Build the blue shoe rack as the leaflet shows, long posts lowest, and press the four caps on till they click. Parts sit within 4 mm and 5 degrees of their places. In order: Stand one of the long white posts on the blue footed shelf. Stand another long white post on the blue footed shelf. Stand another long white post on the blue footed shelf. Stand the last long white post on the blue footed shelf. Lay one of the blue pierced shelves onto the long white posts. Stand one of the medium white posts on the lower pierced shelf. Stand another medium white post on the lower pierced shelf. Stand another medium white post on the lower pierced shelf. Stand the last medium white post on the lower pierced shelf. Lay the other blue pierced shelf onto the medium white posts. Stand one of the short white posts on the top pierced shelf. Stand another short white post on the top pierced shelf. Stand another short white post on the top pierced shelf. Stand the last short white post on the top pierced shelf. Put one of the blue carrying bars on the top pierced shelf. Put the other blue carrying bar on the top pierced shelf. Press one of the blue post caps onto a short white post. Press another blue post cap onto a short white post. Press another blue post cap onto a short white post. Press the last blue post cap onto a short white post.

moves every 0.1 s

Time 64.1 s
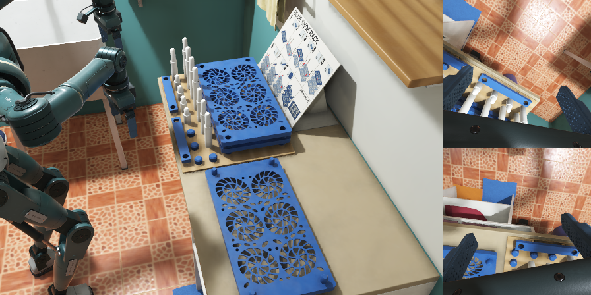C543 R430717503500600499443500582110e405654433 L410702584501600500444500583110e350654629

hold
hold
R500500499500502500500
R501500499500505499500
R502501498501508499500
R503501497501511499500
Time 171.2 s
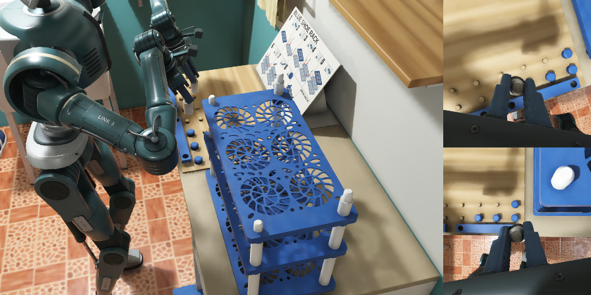C543 R478697509538591518542501409017e467671430 L479720565541590488471500404018e434657644

R510470453499508500500 L508476469
R512471453499508500500 L508476469
R513472452500508500500 L507475469
R514475451500508500500 L506475470
R515477450500508500500 L506475470
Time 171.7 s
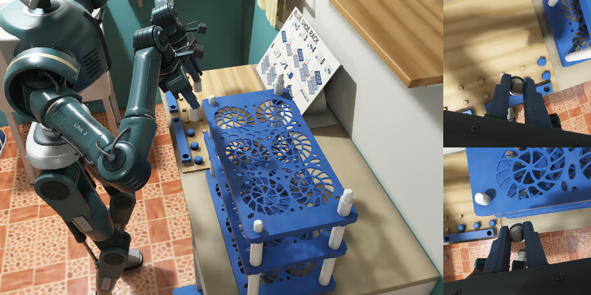C543 R484683483540591512529500404017e453664410 L482707549541590488471501404018e448651631

R518481450500508500500 L506476470e519482472
R520484450500508500500 L506475469
R522488450500508500500 L506475469
R523490450500507500500 L505475470
R524493449499507499500 L506475470
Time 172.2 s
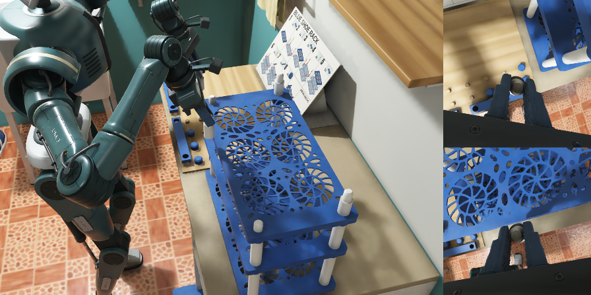C543 R495676457541591507515501401017e437661399 L485694533541590488471501404018e457642617

R524494449499507499500 L506475470499500500500
R523495449500507499500 L505475470
R523495449500507500500 L505475471
R522497448499506500500 L504477473500500500500
R521498448499505499500 L504479475
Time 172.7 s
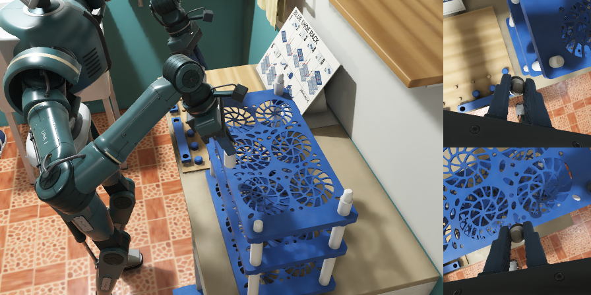C543 R507674430541591502504500400017e429660395 L488681518541591488471500404018e461636602

R519499451500505499500 L504481478
R516500455500505499500 L503483481
R513501462 L502486484
R511501469499502500500 L502488487
R508501477499502500500 L502491490
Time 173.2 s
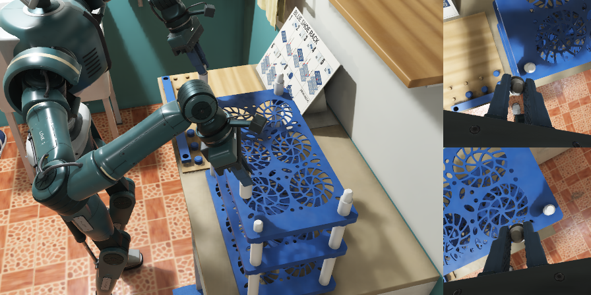C543 R515674409542591499498500400017e427660394 L489673509541590488471500404018e462631592

R505501485 L501494493
R502501492 L500497496
hold
hold
hold
R505501490 L506501494
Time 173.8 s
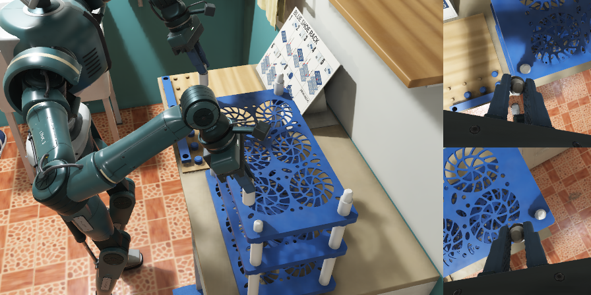C543 R516674406542591498497500400017e428660394 L489672508541590488471500404018e462630590

R510502480501500500500 L511503488
R512505475 L514507483
R511507477501500501500 L513509485
R507508485 L508509491
R503508495 L503508497
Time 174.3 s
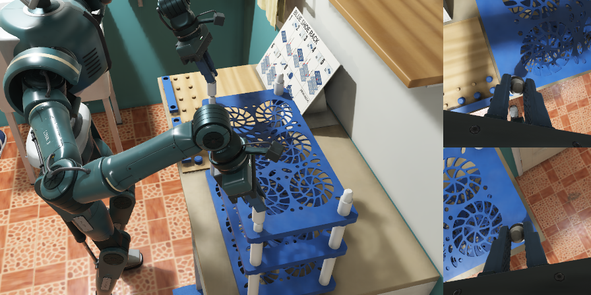C543 R520677396541591500497502400017e431661395 L495675501541591488471500404018e463633583

R500511500 L500511500
R499514500 L500515500
R500516500 L500517500
R500515500 L500515500
R500509500 L500509500
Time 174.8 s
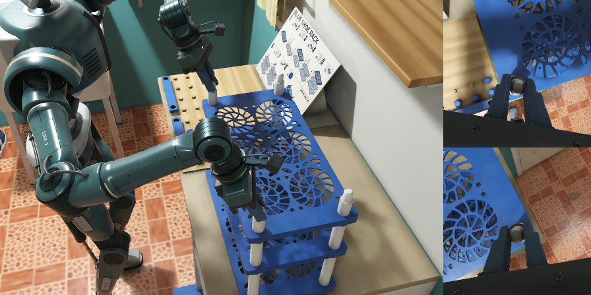C543 R520684396541591500497501400017e428662394 L495683501541590487471500404018e464636583

hold
hold
R501503500500500500530 L500503500501500501530
R501502500 L500502500
R500500500 L500501500
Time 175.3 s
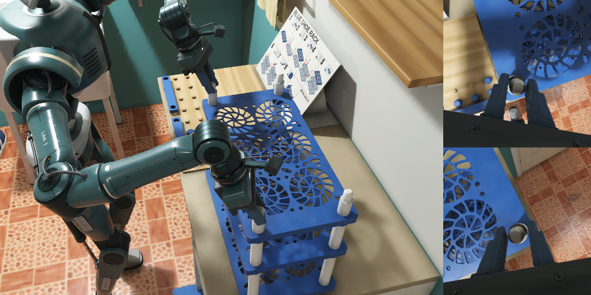C543 R521685396542591500497501400032e428662394 L495683501541591488471500404028e464636583

R500497500 L500498501
hold
R500498500 L500498500
hold
R500497500 L500498500
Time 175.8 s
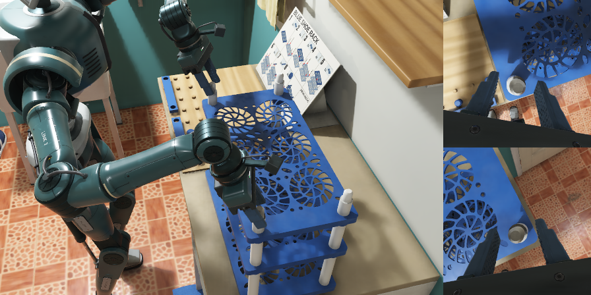C543 R520684396542591500497501400047e428662394 L495682501541591488471500404048e464636583

R498491500 L499494500
R496484501 L498489501e497491501
R494479506e502493500 L497484501
R492478514500498500500e502494500 L496481502
R489481529500495500500e498496499 L493484507499501500500
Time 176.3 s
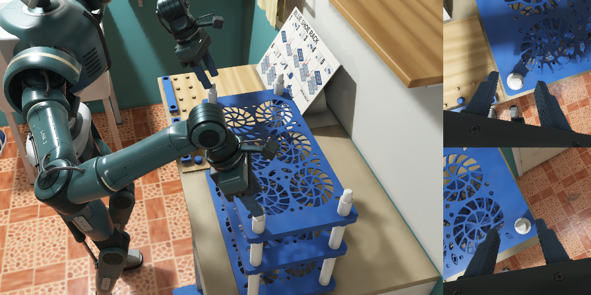C543 R518676399542591500498501400047e428660394 L494676502541591488471500404048e463632583

R485485544500493500500e497497498 L489491513500502500500
R483487553500491499500 L484498521500504500500
R482490555500489499500 L480503528500505499500
R482494554500488499500 L480509532499506499500
R482497555501487499500 L483514533499507499500
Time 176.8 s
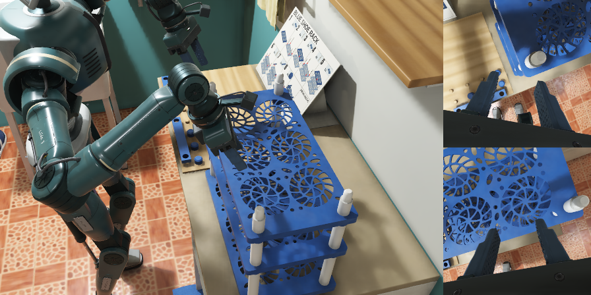C543 R510669424543590506515500401047e428659394 L485675513541590484464500407048e461632597

R481501556501486499500 L487519534500508500500
R480504555501486499500 L490521533500508499500
R479507555501485499500 L493523532500508499500
R478509554501484499500 L494524531500509499500
R478511554501484499500 L496525531500510499500
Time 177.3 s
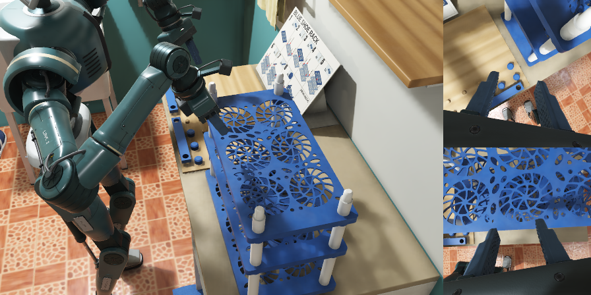C543 R499672453542589518540500408047e431660395 L480686530540589477450500413048e455641618

R478513554501484499500 L496526531499510499500
R477514553501483499500e517505509 L496527530499510499500
R477515552501483499500e518504510 L495527529499510499500e473519536
R477516551501483499500 L493527528499510499500e471517532
R477517552501482499500 L492527528499510499500e468518532
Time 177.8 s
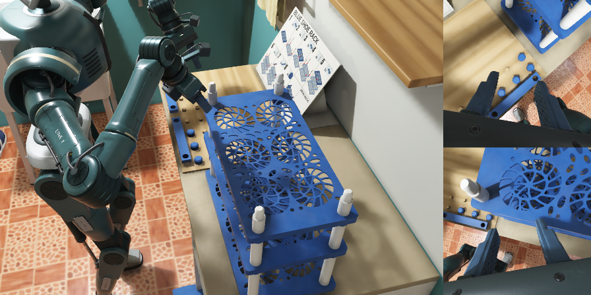C543 R487679481536588532565500424047e441663401 L478700546537587468435500424048e442652637

R478520550501482499500 L491529528499511499500e466517528
R479522550502482499500 L491529527499511499500
R480525549502482499500 L490529526499511499500
R481527548502482499500 L489529526499511499500
R482531546502482499500 L488529526498511499500
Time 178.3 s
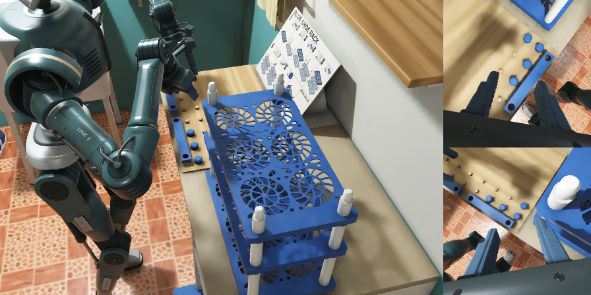C543 R476691507526586544586500449047e454671413 L473715560532586460421500438048e424660650

R483533544502483499500 L488530525498511500500
R485536543501483499500 L487530524499510500500
R487538541501484500500e512523528 L487530524499510499500
R488540539502484500500e508523526 L486530525499510499500
R489542537502484499500 L486529524499510499500
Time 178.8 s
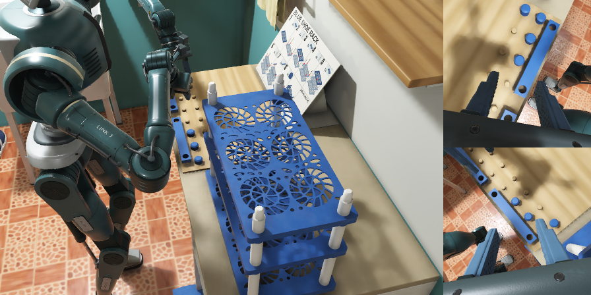C543 R468710529511585552597500478047e462684428 L467731573525584452411500454048e408664656

R491544534502485499500 L485530523499510500500
R493545532502486500500 L486530523499509500500
R494547531502487500500 L486530523498508500500
R494548530501487500500 L486530524498508499500
R495548530501488500500 L487528523499507499500
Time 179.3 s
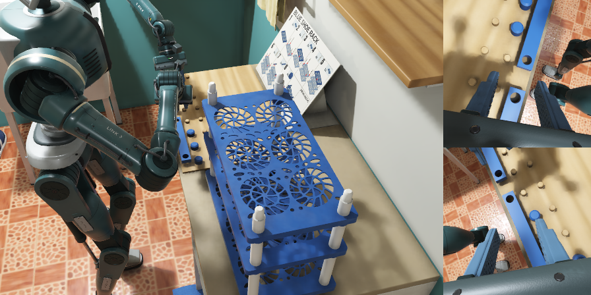C543 R463734546497583556600501504047e462697441 L459747585518582446405500468048e399665657

R496547529501489499500 L488526520500506500500
R496545526501491499500 L490523517500505500500
R497542524501492500500 L491521514499504500500
R498536519501494500500 L493518511499503500500
R498529514501496500500 L495516508500502500500
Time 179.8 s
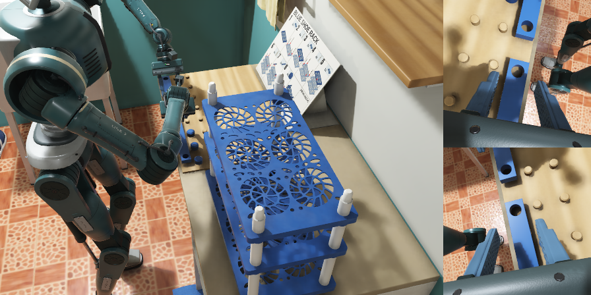C543 R461757560488582556598500521047e460706455 L454759594513582444403499476048e398667657

R500521508500498500500 L498513504
R500516503500499500500 L499509501
R500509500 L500505500
hold
R501500499
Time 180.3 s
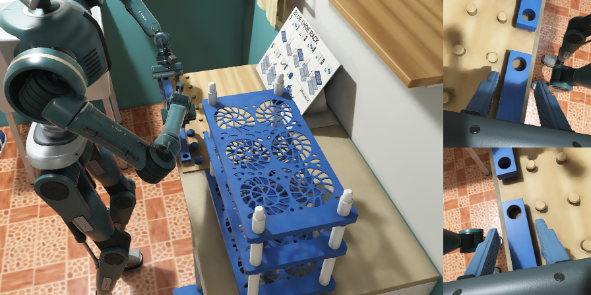C543 R460764562487582556597500523047e458709457 L454763595513582444403500477048e399668657

hold
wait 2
R500505500 L501505500500501500500
R499511501500499500495 L501511500500501500495
R499513501 L501513499500501500500e510504498
R499510500 L501510500e509502498
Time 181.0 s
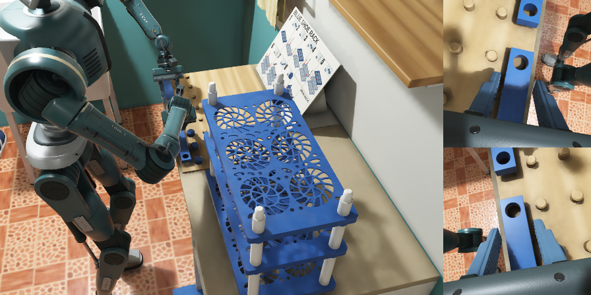C543 R460767563486582556597500524042e457710458 L454766595512582444402499478043e402670656

R500506499 L501505500
hold
hold
R500500501500500500460 L500500500500500500460
R500500500500500500460 L500500500500500500460
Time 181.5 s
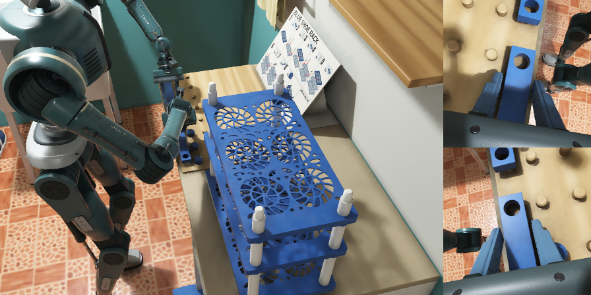C543 R460769562486582556597500524034e457710458 L454768594512582444402500478034e403670656

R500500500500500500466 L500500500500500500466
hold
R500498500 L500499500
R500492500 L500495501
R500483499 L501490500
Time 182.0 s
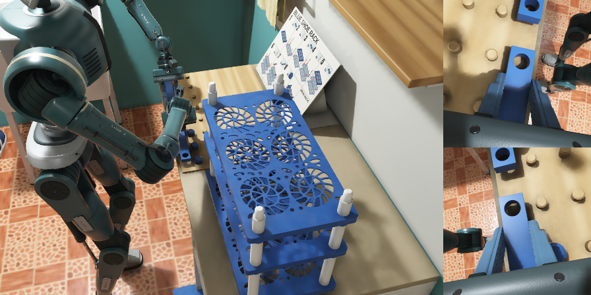C543 R460767562486582556597500524031e457710458 L454766595512582444402500478031e402670656

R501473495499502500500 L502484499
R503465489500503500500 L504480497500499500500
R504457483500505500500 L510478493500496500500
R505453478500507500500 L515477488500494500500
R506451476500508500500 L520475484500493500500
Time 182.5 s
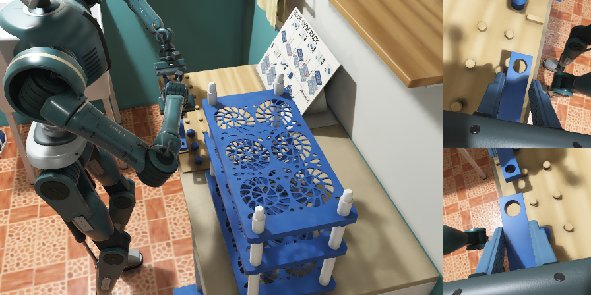C543 R462746554492582557599499515031e461703449 L459756591516582445404500472033e400667657

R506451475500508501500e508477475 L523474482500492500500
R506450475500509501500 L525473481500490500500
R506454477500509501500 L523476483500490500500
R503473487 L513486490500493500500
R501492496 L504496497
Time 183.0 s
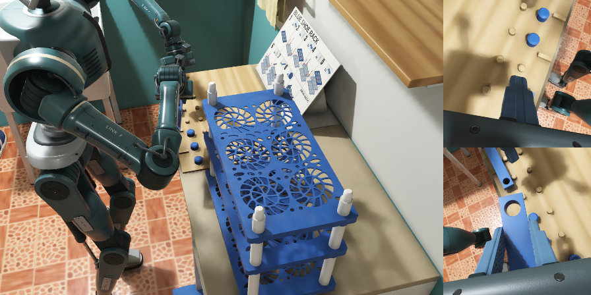C543 R465726544498582558600500502031e463693438 L468745583523582448409500459000e405666656

R500500501 L500500501
hold
hold
R501493495500501500500 L497503502500501500500
R503486490500502500500 L495506505
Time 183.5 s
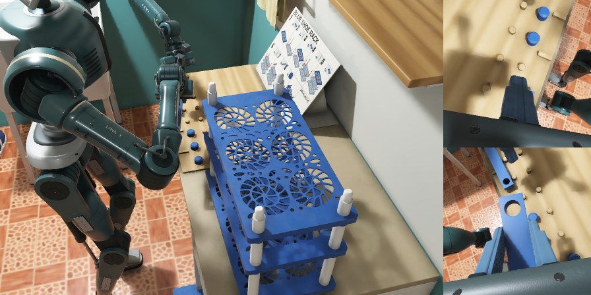C543 R465724543499582558600500501031e463692438 L468745584523582448408500460000e404666656

R505477484500503500500 L491510507500503500500
R507470479500505500500 L489513508500505500540
R509462474500507500500 L487516510500506500540
R510458471500508500500 L486518510500507500540
R511456469500509500500 L485517510500507500539
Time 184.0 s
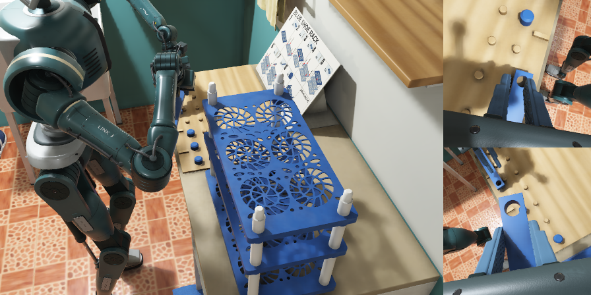C543 R469706530506582558599500490031e462683428 L462753589518582446405500469023e402667657

R511455469500511500500 L485513509500505500500
R511456469500512501500 L490512507500503500500
R512456468499512501500 L494513504500502500500
R515458466499512500500 L498511501
R518460464500513500500 L499508500500501500500
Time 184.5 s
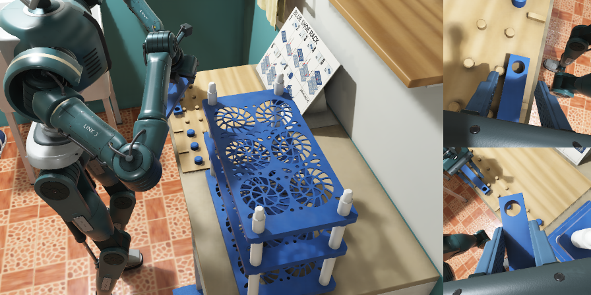C543 R476683513518582555595500469031e458670417 L458759591515582445404500473049e401668657

R521463463500514500500 L500504500
R523467461500514500500
R527472460500514500500
R531478458500514500500
R535486457500515500500
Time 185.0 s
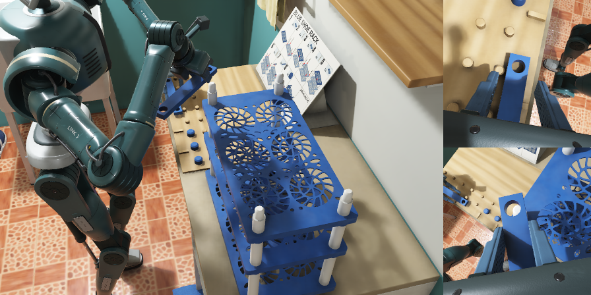C543 R490668492531582549584501446031e449663407 L458760591515582445404500473049e401669656

R537493457500515500500
R538497457500515500500e486497489
R539499457499515499500e488496491
R538501457499515499500
R538502457500515500500
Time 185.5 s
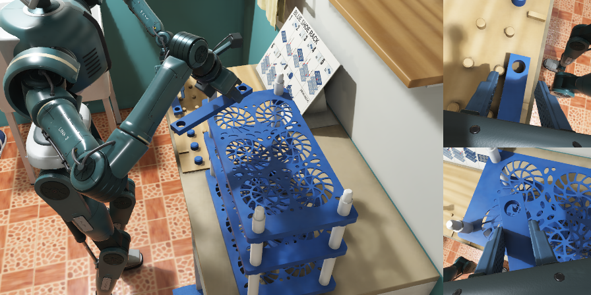C543 R510667469543582538567500425031e443661402 L458760591515582445404500473049e401668656

R538503456500515500500
R537503456500514500500
R536503456499514500500
R536504456499513499500
R537504456499513499500
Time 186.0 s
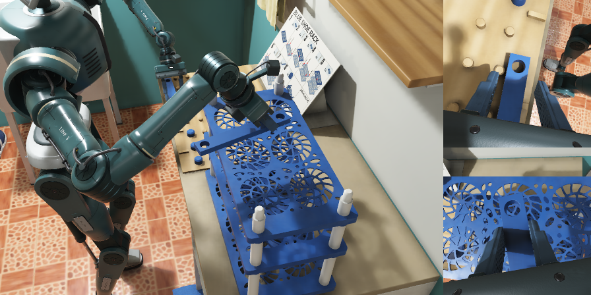C543 R529669446551582527546500411031e443661402 L458760591515582445404500473049e402668656

R537504456500512500500
R537504457500511500500
R536504457500510499500
R533503460499509499500
R530503464499508499500
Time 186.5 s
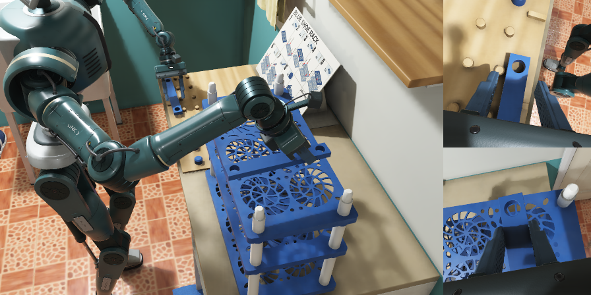C543 R548672424554582517529501404031e450660407 L458760591515582445404500473049e402668656

R526503470499506499500
R522502475499505499500
R516500482
R511500488500502500500
R506500494
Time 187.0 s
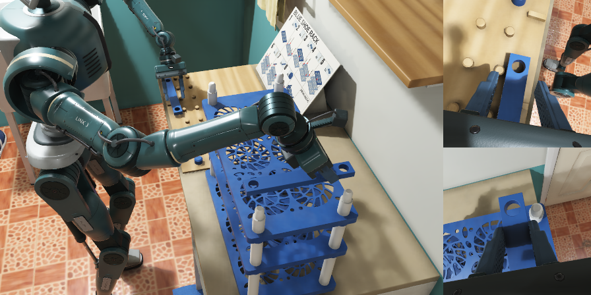C543 R556673413555582514523501403031e457656414 L458760591515582445404500473049e402668656

hold
hold
R500499501
hold
hold
hold
R500500501
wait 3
L500509500
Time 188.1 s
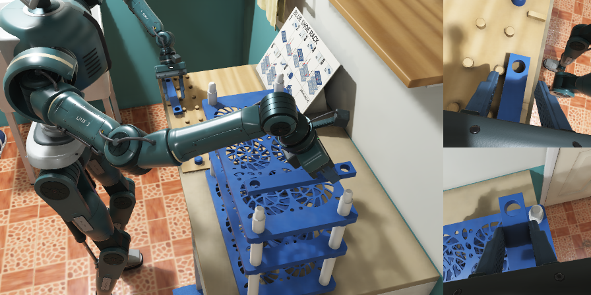C543 R557673413556582513523500403031e457656415 L458760591515582445404500473049e402668656

L500517500500500500495
L499520500
L500516500
L500509500
hold
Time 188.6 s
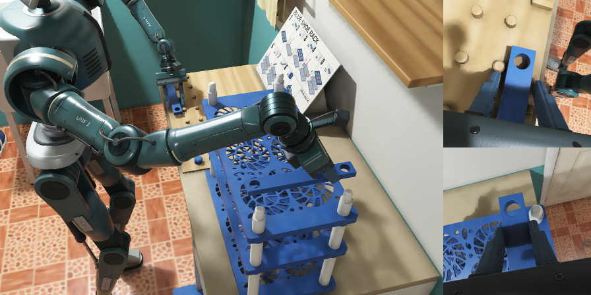C543 R557673413556582513523500403031e457656415 L458768591515582445404500474044e405672655

hold
L500500500500500500460
L500500500500500500460
L500500500500500500465
hold
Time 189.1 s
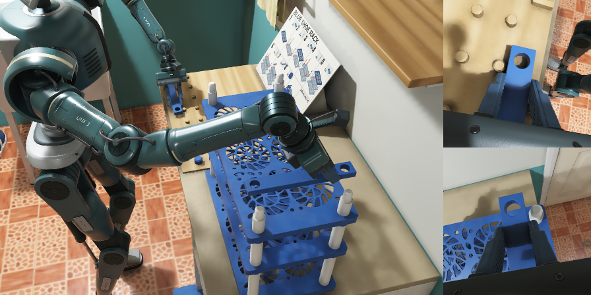C543 R557673413556582513523500403031e457656415 L458768592515582445404500473031e405672655

R500500499 L500499500
R502501493 L500492500
R503503486 L501483499
R504506481 L508474495500498500500
R504509482499500500500 L516468489500494500500
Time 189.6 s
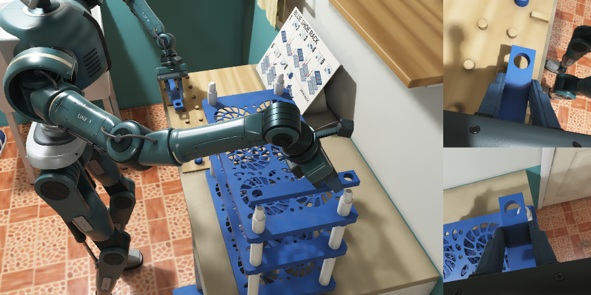C543 R558675407555582514523501403031e458655416 L460760590516582445404500471031e403670656

R503509489 L525464483501490500500
R501508496 L532461479500488500500
R500510499 L535460476500485500500e519492497
R500513500 L536460476500483500500
R500515500 L536461476500482500500
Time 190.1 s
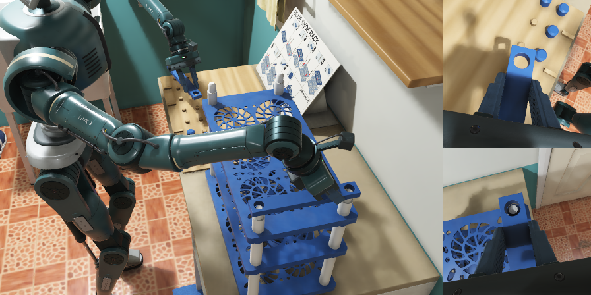C543 R559680406556582513523500403031e458657416 L477739579529582451414500449031e410666655

R500514500 L535462476500481500500
R500512500 L534464477500480499500
R500509500 L532465477500480499500
R500505500 L530466476500480500500
L529466476500480500500
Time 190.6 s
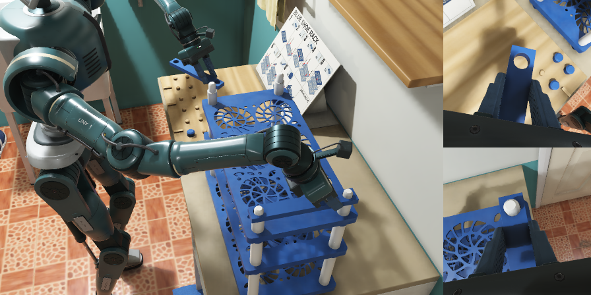C543 R558685406555582513523499403031e458660415 L493721566544582464437500422031e426664649

L528468475500480500500e538489478
L526469474499480500500
L525470473500480500500
L524470471500480499500
L524469470500481499500
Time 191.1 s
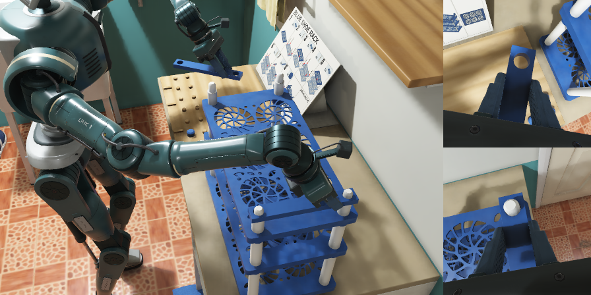C543 R558685406555582513523499403031e458660415 L506705552554582482468500405031e446658634

L524469470500481500500
L525467469500481500500
L526466467500481500500e528478447
L526465467500482500500e523476445
L526464467500483499500
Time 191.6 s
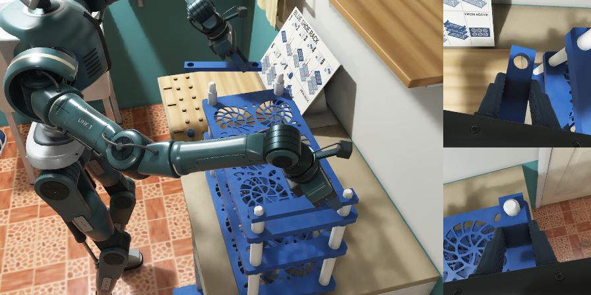C543 R558685406555582513523500403031e458660415 L520687536557582501502500400031e461648608

L524466468500485499500
L522469471500487499500
L519473475500490500500
L516478480500493500500
L512484486500495499500
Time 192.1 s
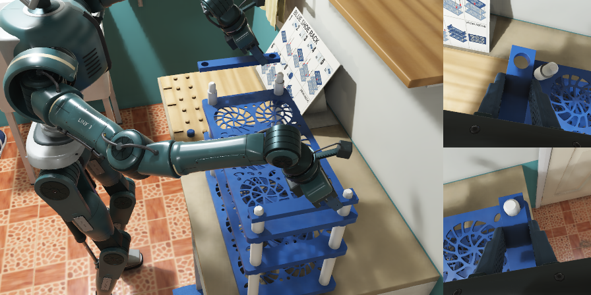C543 R558685406555582513523500403031e458660415 L530673522556582512521500402031e465640583

L508490490500497499500
L505494495
L502498498
hold
hold
L502502491
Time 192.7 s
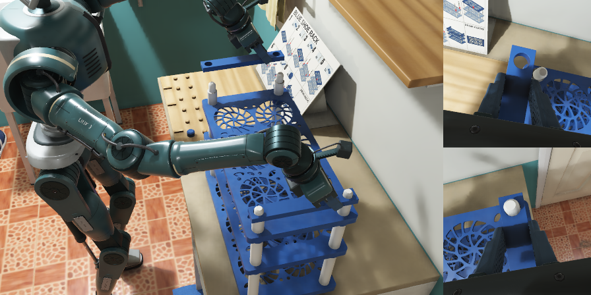C543 R558685406555582513523500403031e458660415 L531671520556582513523500403031e465639578

L504504482
L505508476500501500500
L505510478
L504510486
L502508495
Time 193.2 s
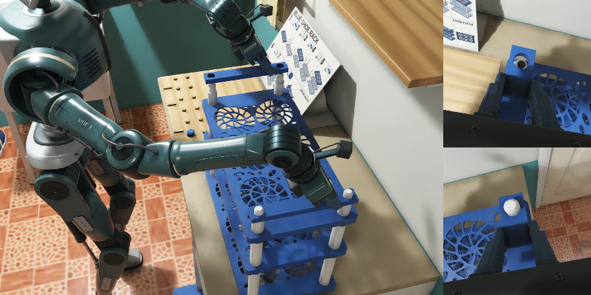C543 R558685406555582513523500403031e458660415 L533675511556582512522500402031e464641568

L500510500
L500512500
L500514499
L500514500
L500512500
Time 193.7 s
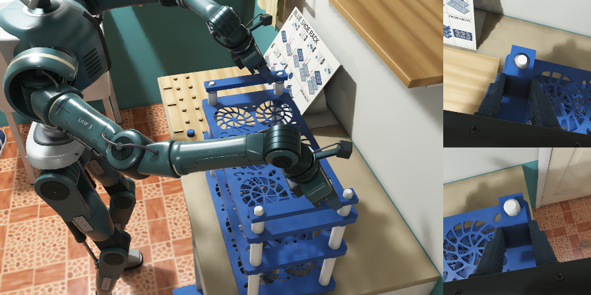C543 R558685406555582513523500403031e458660415 L534681511556582512522500402031e465644569

L500510500
L500505500
L500503500
hold
hold
R500502500500500500517 L500502500501500500517
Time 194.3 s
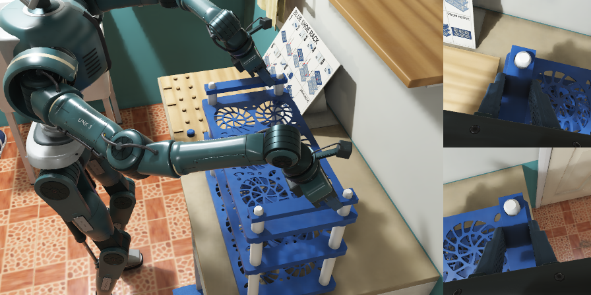C543 R558685406555582513523500403031e458660415 L534683511556582512522499402031e465645569

hold
R501500500 L500501500
R501498500 L500498500
R500497500
L500498500
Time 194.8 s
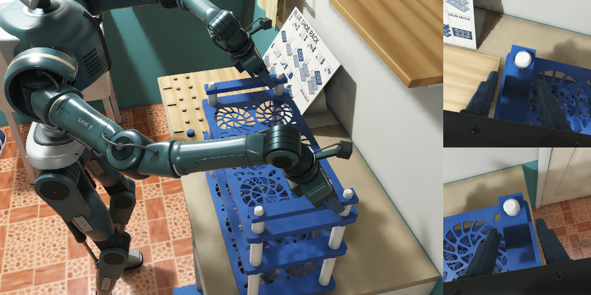C543 R558685406555582513523500403048e458660415 L534683511556582513522500402048e465645569

R500499500
R500497500 L500497500
R498491499 L498491500
R495484501 L495485500
R493482511 L487482505500502500500
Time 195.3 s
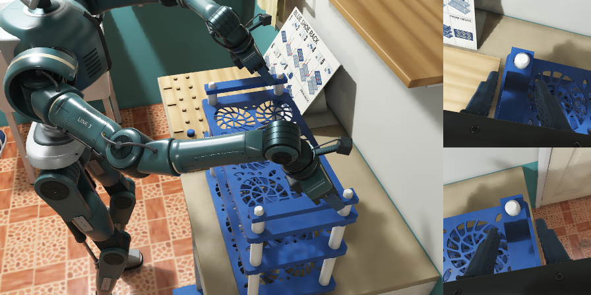C543 R558681406555582513523500403048e457658415 L533679511556582513522500402048e465643569

R492483524500501500500 L478483512500505500500
R491485540500502500500 L468487523500509500500
R490487551501502499500 L461493529499511500500
R489489556501503499500 L459505531500514501500
R488489556501503500500 L460519529500516501500
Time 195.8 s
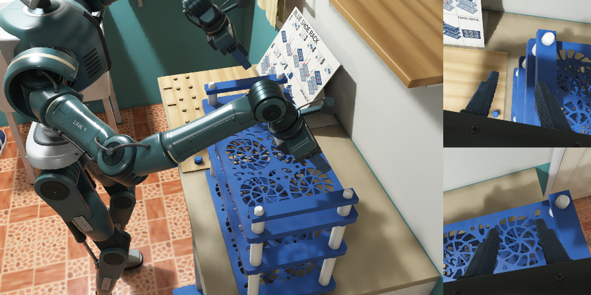C543 R553673426557581511520499402048e454660411 L516675522558581503505500400048e464640592

R486491555500503500500 L464531525500517501500
R484493555500503499500 L467539522500518501500
R481495554501504499500 L471544519500518501500
R479495553501504500500 L474545517500519501500
R478496553501504500500 L477545515500519501500
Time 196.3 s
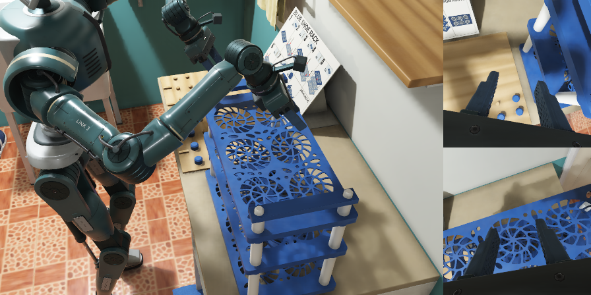C543 R544669455559580507513500401048e456660414 L500694533556581484473500404048e458652616

R477496553500504500500 L478545515500519501500e481523534
R476497552500504499500e508497508 L478545515500519500500e479521531
R475497552500504499500e516494519 L479544515500519500500
R475498552500505500500 L479546516500519501500
R475497552501505500500 L480546517500518501500
